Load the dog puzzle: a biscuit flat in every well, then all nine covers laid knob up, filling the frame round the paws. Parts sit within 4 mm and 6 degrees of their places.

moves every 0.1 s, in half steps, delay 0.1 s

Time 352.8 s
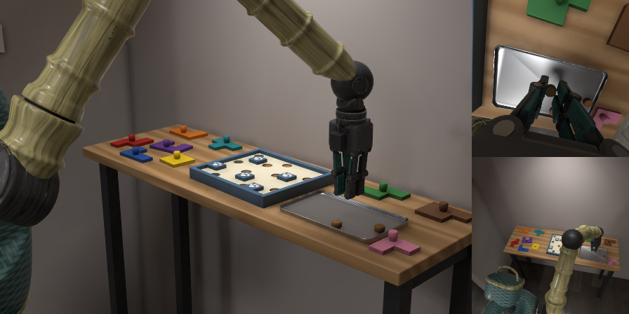C519 R558634597501600500564500423019e468500569

R411500567
R408500569
R408498569
R408498569
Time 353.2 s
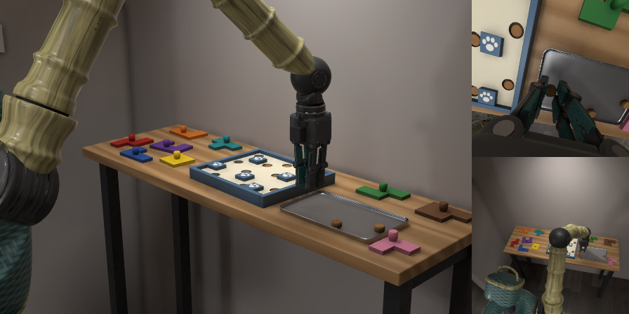C519 R538635612501600500564499423019e454496578

R411498567
R411500567
R409500567e434496535
R409500567e431498536
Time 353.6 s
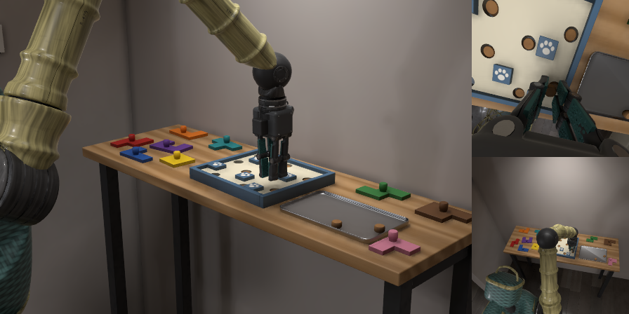C519 R519634627501600500564499423019e440494586

R408498569
R411498567
R418500564e456498511
R426500558e475496498
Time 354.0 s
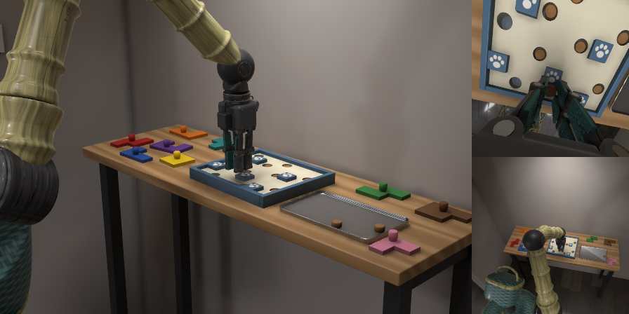C519 R499634642501600500564499423019e424494594

R446500541e496492488
R467498525e512492483
R486498512e513494485
R496500505e508498494
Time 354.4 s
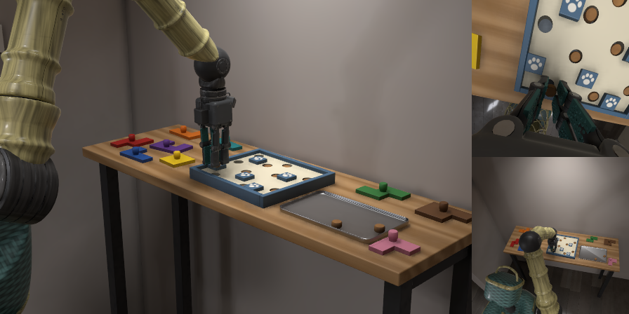C519 R486634651500600499564499423019e421493593

hold
hold
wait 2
R501500498
hold
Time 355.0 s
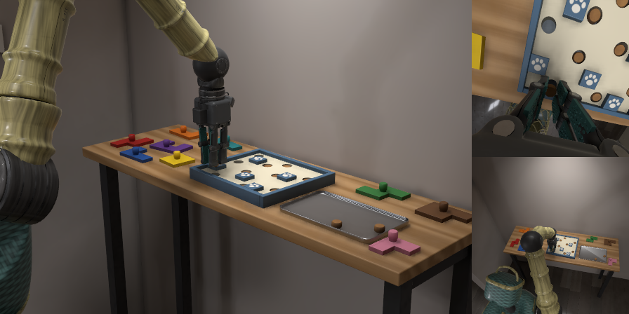C519 R486634652500600500564500423019e422493592

hold
hold
R501512498
R501524498
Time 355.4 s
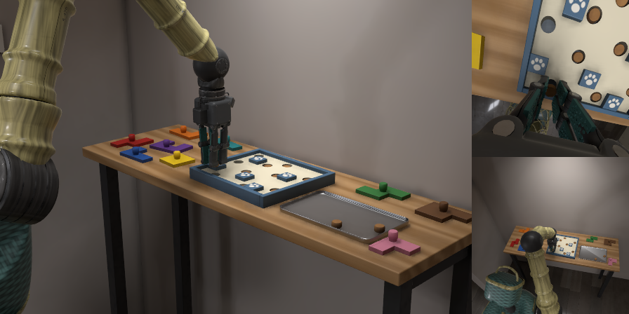C519 R486635652500600500564500423019e422493592

R501524498
R498514499
hold
R500502500500500500513
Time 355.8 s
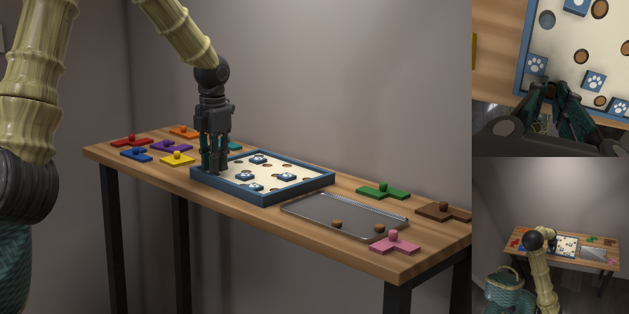C519 R486639651500600500564500423019e424494594

hold
hold
hold
R498498499
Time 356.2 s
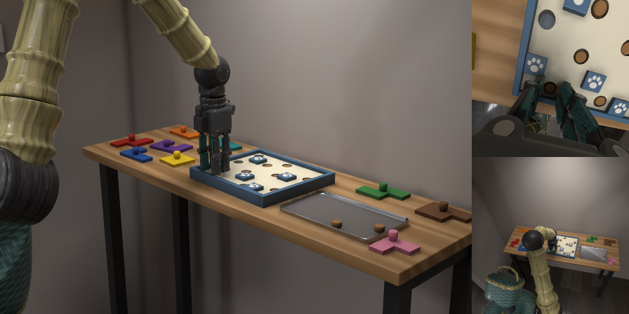C519 R486639651500600500564500423032e425494594

R500492500
R503484497
R511480485
R525482470
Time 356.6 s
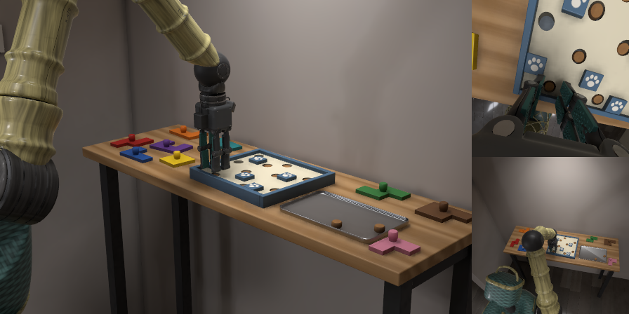C519 R487637651500600500564500423032e424494593

R543490451
R559496437
R568500428
R570500422
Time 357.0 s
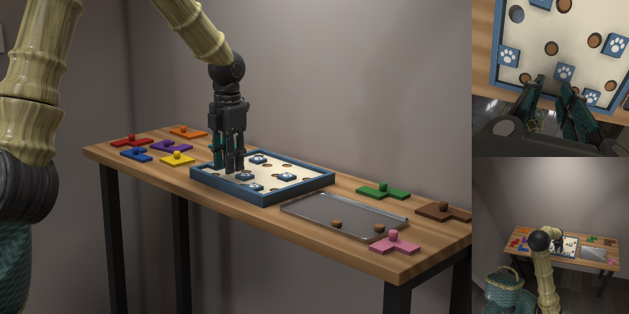C519 R497635639500600500564500423032e430491586

R570500422
R570500422
R570500422
R572500421
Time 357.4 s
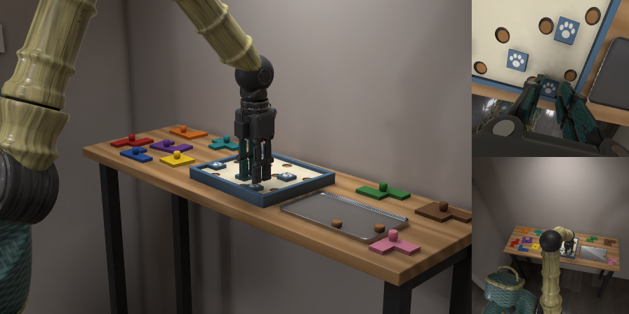C519 R513635622499600500564501423032e441490576

R572498423e541504465
R570500422
R570500422
R572500421
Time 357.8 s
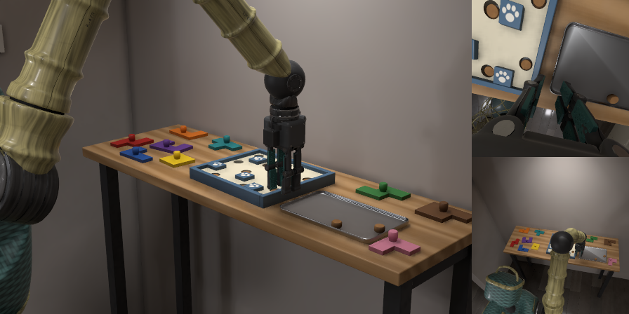C519 R528635605499600501564501423032e452491566

R572498421
R569498424
R564498428
R559500437
